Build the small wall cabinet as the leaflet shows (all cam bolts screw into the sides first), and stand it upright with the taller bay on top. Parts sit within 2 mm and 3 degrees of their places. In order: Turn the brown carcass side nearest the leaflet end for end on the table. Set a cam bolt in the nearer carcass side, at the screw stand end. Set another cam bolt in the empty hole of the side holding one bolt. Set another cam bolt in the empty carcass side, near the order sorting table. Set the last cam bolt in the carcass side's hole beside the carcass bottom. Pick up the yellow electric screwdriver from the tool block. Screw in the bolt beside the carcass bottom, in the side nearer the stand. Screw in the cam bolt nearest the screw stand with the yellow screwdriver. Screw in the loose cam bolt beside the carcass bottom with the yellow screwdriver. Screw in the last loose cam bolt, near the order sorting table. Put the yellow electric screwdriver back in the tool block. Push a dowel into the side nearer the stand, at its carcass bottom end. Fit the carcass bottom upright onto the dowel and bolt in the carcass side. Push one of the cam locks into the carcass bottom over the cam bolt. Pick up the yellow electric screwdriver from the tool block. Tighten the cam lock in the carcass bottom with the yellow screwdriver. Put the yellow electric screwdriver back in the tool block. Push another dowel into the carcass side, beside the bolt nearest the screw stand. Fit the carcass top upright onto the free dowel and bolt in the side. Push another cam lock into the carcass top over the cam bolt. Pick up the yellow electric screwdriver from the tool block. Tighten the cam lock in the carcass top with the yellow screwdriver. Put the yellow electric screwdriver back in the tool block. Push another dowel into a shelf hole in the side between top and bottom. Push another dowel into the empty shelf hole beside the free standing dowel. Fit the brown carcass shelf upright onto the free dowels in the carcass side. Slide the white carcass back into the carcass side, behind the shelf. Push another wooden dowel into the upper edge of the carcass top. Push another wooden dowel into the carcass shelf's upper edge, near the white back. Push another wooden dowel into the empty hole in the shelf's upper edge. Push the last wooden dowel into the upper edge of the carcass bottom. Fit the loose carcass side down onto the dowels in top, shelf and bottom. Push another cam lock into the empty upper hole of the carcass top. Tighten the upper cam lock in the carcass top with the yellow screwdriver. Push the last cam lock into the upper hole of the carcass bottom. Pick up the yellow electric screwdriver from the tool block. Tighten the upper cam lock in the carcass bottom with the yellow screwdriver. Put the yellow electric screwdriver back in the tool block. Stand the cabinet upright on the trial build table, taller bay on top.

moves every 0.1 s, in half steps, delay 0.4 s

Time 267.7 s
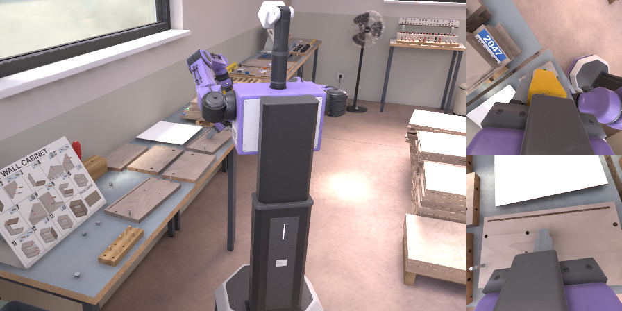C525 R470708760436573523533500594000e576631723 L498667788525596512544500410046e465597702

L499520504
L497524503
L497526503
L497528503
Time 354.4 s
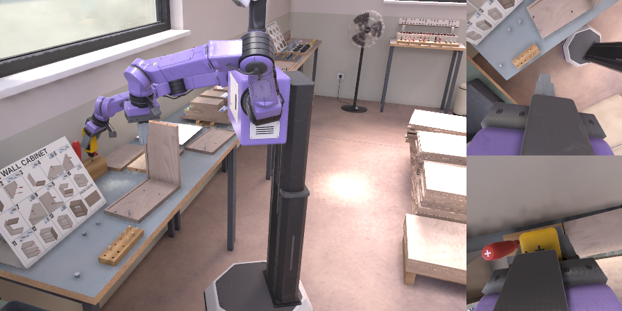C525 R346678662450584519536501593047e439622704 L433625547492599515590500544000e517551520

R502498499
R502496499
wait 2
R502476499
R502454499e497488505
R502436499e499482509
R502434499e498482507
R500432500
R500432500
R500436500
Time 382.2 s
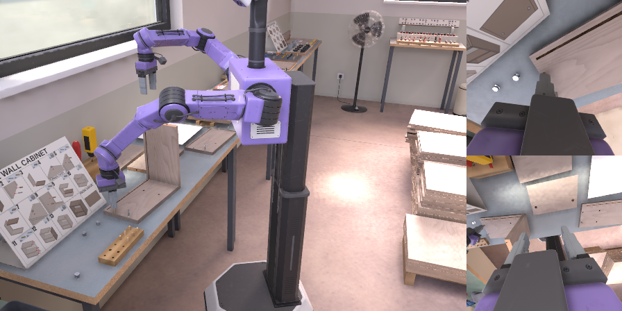C525 R411625684500600500533500595067e467579745 L393705579499600500590501544000e456599558

L502490499500500500500
L509456501
L530418509e517410480
L557392522e529382478
L580392529e539376484
L586402532e543386491
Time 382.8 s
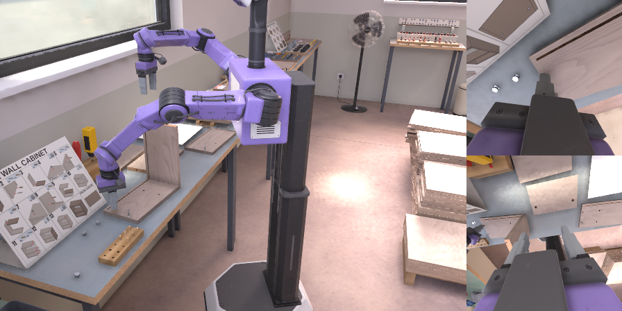C525 R411625684500600500533500595067e467579745 L393705579499600500590501544000e456599558

L573422525e541410496
L555442520e534434495
L533466511499500498500e520464498
hold
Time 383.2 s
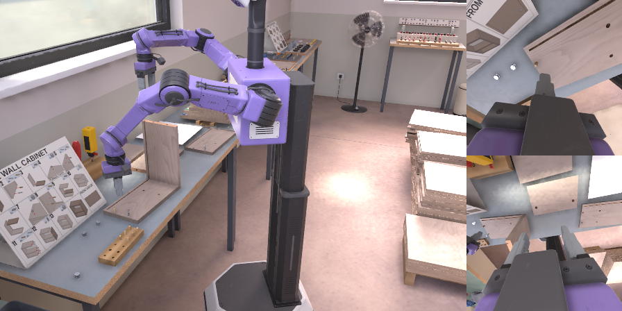C525 R411625684500600500533500595067e467579745 L401690582499600500590501544000e460581555

hold
hold
hold
hold
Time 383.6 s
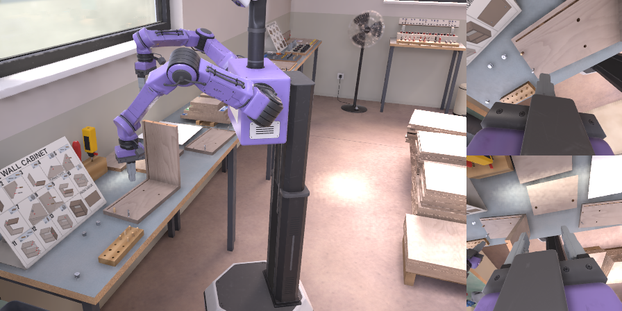C525 R411625684500600500533500595067e467579745 L411679585499600500590501544000e466568554

B500500505
B500500513
B500500524
B500500534
R499500496 B500500543
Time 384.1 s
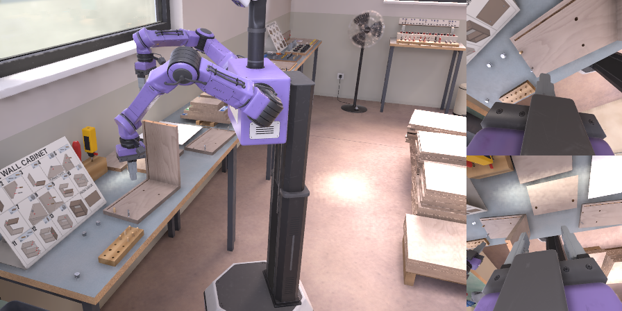C525 R411625684500600500533500595067e467579745 L412678586499600499590501544000e467567554

B500500551
R501500496 L501500497 B500500558
B500500565
L503500497 B500500571
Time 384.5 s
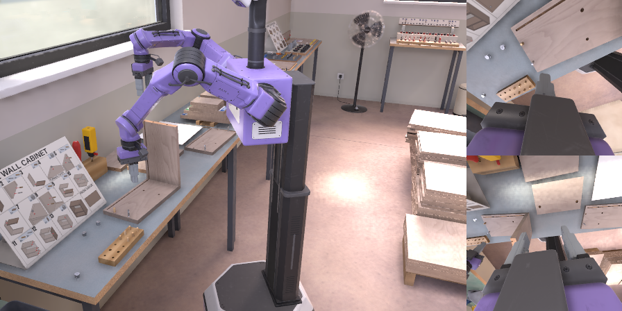C525 R408625677500600500527500596067e460579741 L415678579499600499587501549000e471567550

R501498497 B500500577
B500500581
B500500584
B500500585
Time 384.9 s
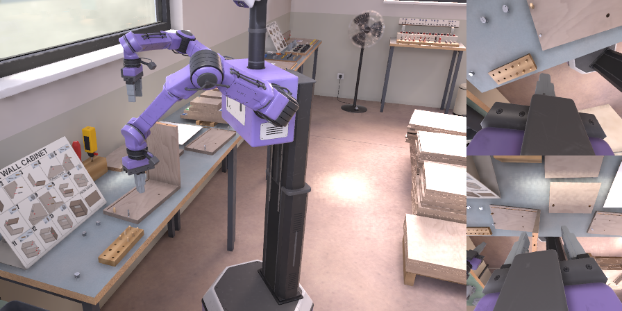C525 R402625655500600500511500599067e444579727 L425678560499600499578501563000e485567541

R500500500 B500500586
B500500585
B500500583
B500500580
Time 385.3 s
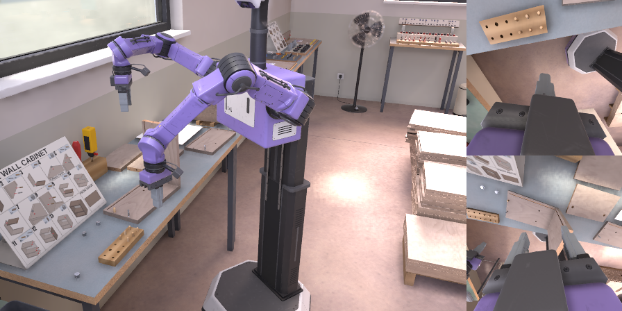C525 R401625624500600500488500599067e424579704 L445678536500600499562501579000e508567532

B500500576
B500500571
B500500565
B500500558
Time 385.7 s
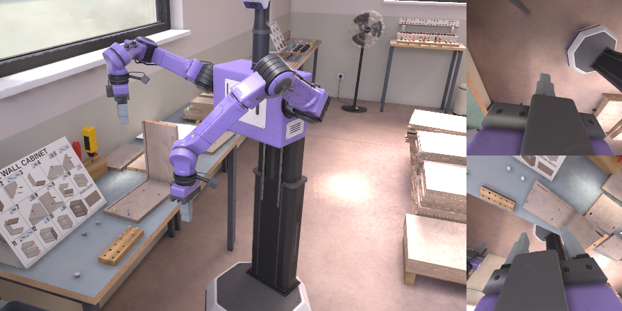C525 R408625588500600500462500592067e408579668 L474678515500600499538501592000e539567528

B500500550
R499500503 L498500501 B500500541
B500500532
B500500523
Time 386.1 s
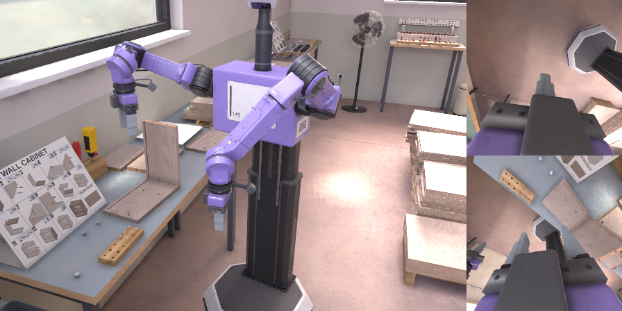C525 R418625566500600500446500584067e404579648 L496678506500600499521501598000e555567530

R499500503 L496498501 B500500513
R497500505 B498500504
B492500500
B483500499
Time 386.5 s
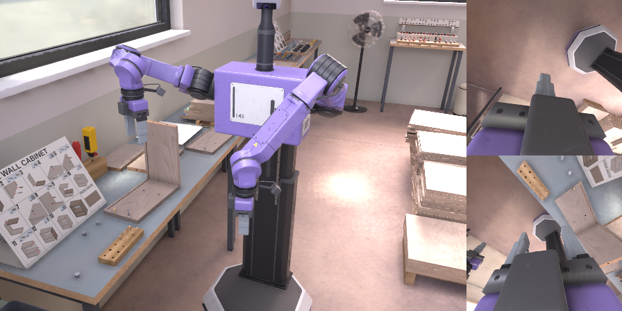C525 R427625552500600500436500577067e403579632 L512678503500600499508501600000e567567533

B473500499
R504494507 B463500499
B454500500
B446500500
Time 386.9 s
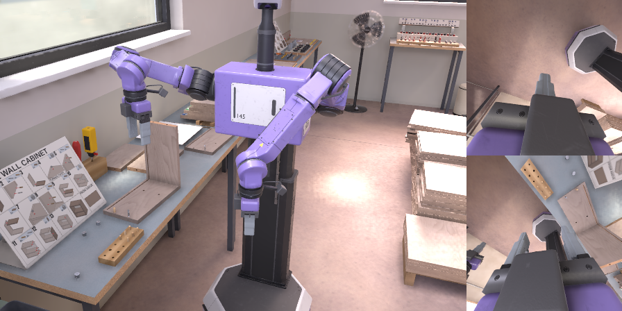C525 R429625550500600500434500575067e404579630 L515679503500600499506501600000e570567535

L501498504 B440500500
B435500500
B431500500
B429500500
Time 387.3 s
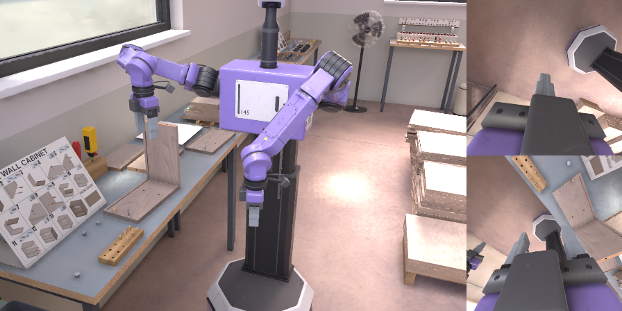C525 R434625564500600500434500575067e409579644 L520678516500600499506501600000e574567548

B427500500
B428500500
B429500500
B433500500
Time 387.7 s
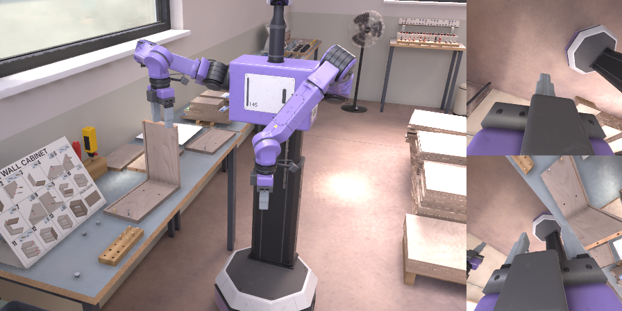C525 R445625592500600500434500575067e421579675 L531678545500600499506501600000e586567580

B437500500
B443500500
B449500500
B457500500
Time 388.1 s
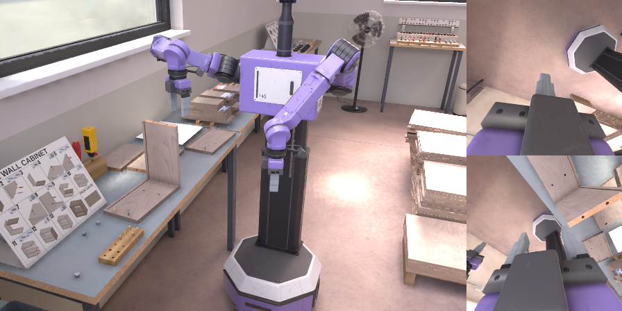C525 R455625620500600500434500575067e431579703 L541678573500600499506501600000e597567607

B467500500
B476500500
B486500500
B495500498
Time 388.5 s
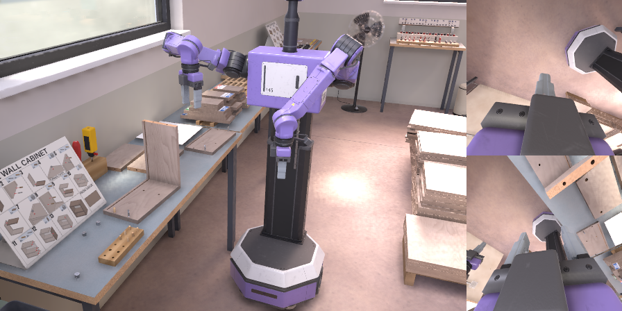C525 R464624642500600500434500575067e439579723 L550678594500600499506501600000e604567627

B500500491
B501500480
B500500466
R498500507 L497498505 B500500454
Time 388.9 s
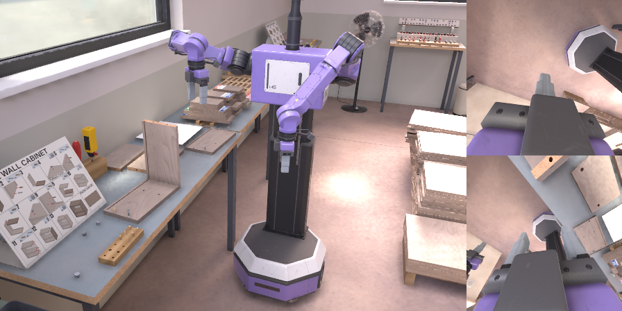C525 R467624650500600500434500575067e441579729 L553678603500600499506501600000e607567634

L495498506 B500500443
B500500435
R498500501500502500500 B500500428
B500500424
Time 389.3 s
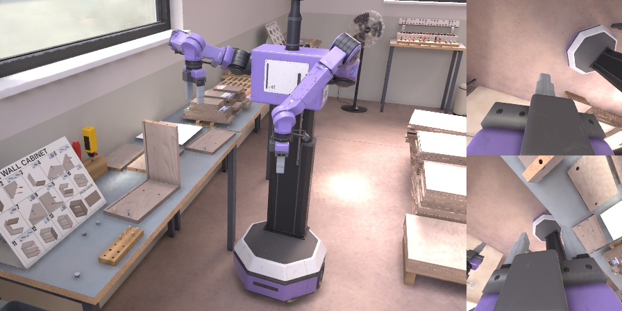C525 R461625656500600500439500580067e441579740 L544678603500600499513501599000e598567631

B500500420
L501498502 B500500419
B500500419
B500500423
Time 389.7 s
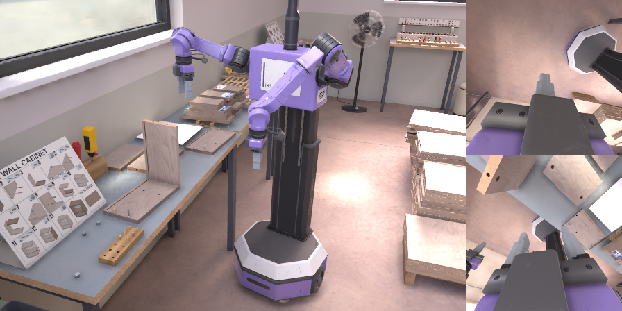C525 R450625676500600500453500588067e444579760 L523678610500600499529501596000e583567629

B500500428
B500500435
B500500443
B500500453
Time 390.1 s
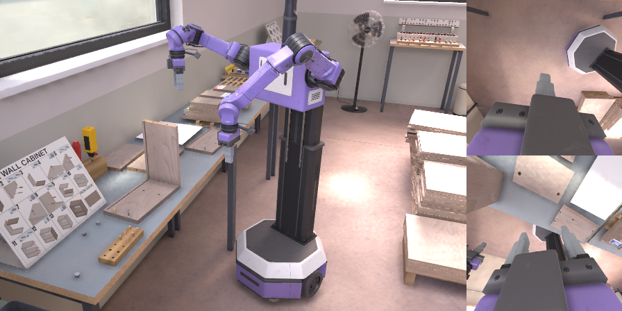C525 R440625710500600500478500598067e457579795 L493678627500600499553501585000e553567630

L501500497 B500500465
R501500497 B500500478
R501500496 B500500490
R500500494500498500500 L503500495
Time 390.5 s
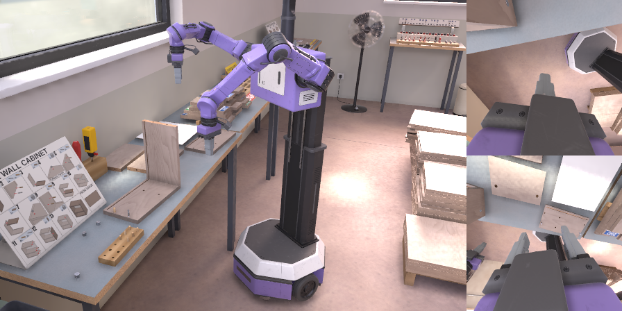C525 R438625732500600500495500600067e467579810 L477678642500600499566501575000e539567634

hold
hold
hold
hold
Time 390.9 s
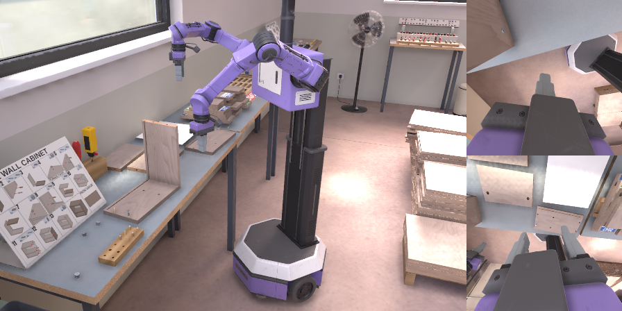C525 R439625742500600500502500600067e473579818 L471678649500600499571501570000e532567636

R500504500 L500502500
R500514500e500514500 L500514500e500514500
R502530499e500532500 L500532500e500532500
R500550500e500548500 L500550500e498548501
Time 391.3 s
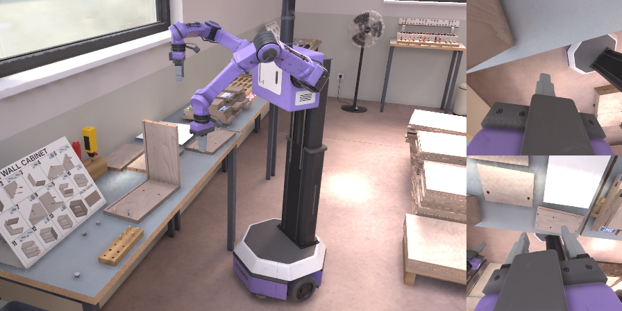C525 R439625741500600500501500600067e473579818 L471678649499600499571501570000e532567636

R500562500e498554501 L500562500e496558501
R498562501e500556500 L500562500e496558501
R500558500e500556500 L500558500e498556501
R500552500e500554500 L500554500e500554500
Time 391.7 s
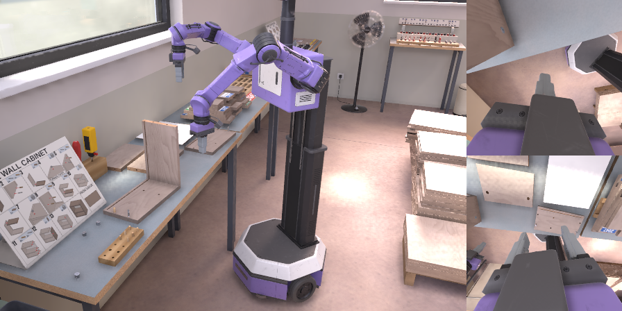C525 R439627741500600500501500600067e473582818 L471681649499600499571501570000e532569636

R502552499e500552500 L500552500e500552500
R502548499e500550500 L500548500e502550499
R500536500e502546499 L500536500e506542498
R500520500
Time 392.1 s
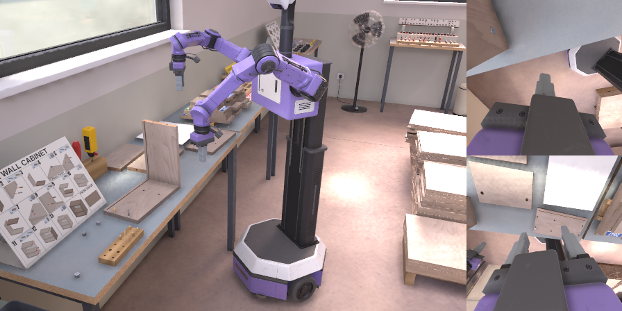C525 R438638741500600500501500600067e472591818 L471691649500600499571501570000e532579636

hold
hold
hold
hold
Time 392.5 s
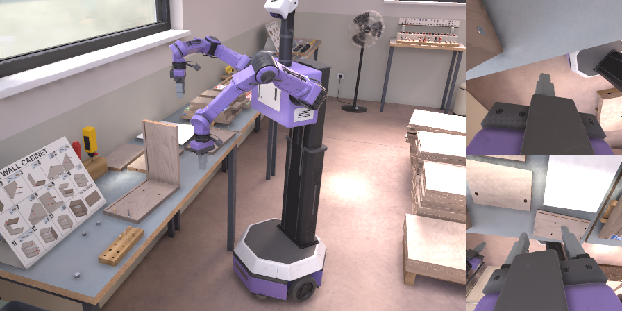C525 R439646741500600500501500600067e472600818 L471700649499600499571501570000e532588636

hold
R500500500 Le503510484
Le510526459
Le518542438
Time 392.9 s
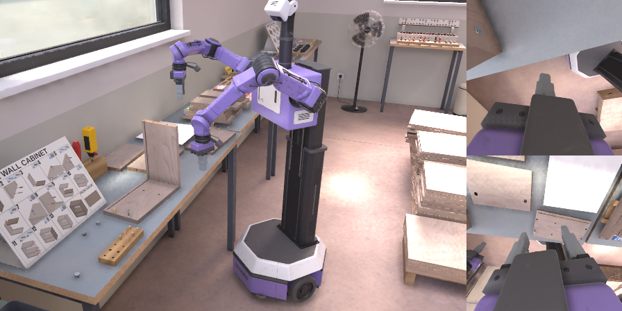C525 R439647741500600500501500600067e472602818 L471700649499600499571501570000e532589636

L502502499e522554430
Le523562432
Le522570436
Le523576440
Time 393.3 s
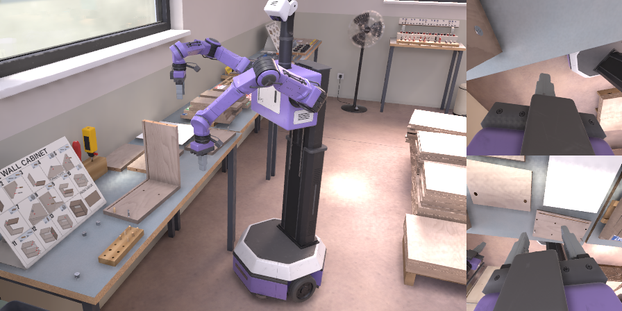C525 R439647741500600500501500600067e473602818 L471700649500600499571501570000e534593631

Le523580447
Le523584453
Le520586462
R497506497498498501477 L496500501501496502540e515574474
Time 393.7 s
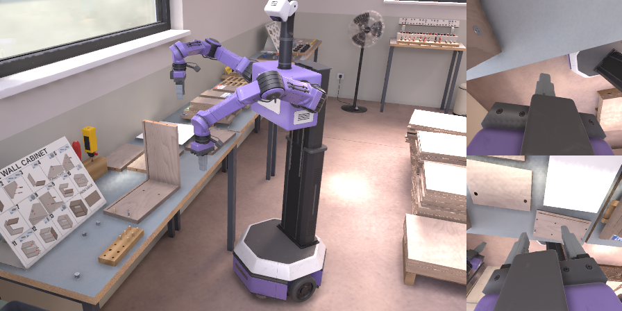C525 R439647741500600500501500600067e473602818 L471700649500600499571501570000e537601622

R480524483492486500500 L485498513504482505540e505542490
R460546466482472504500 L474494529508464512538e496514501
R439572448474456504500 L458494547512446517500e487500511
R426588437468448506500 L448496556515434520500
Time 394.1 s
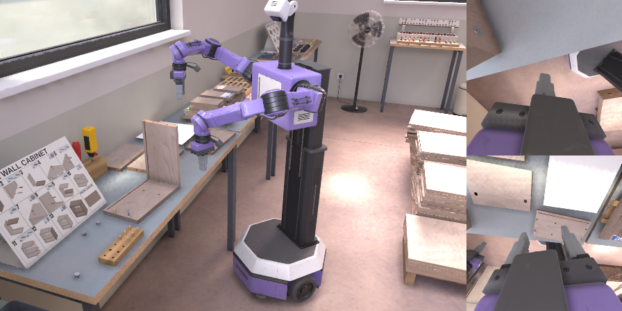C525 R439647741500600500501500600067e473602818 L471700649500600499571501570000e541615613

R419598429464442505500 L443498560515428522500
R416600426460440506500 L441498560516426524500
R416600426461438508500 L443498560516426524500e471492528
R416598426459438509500 L443496560517426526500e470494531
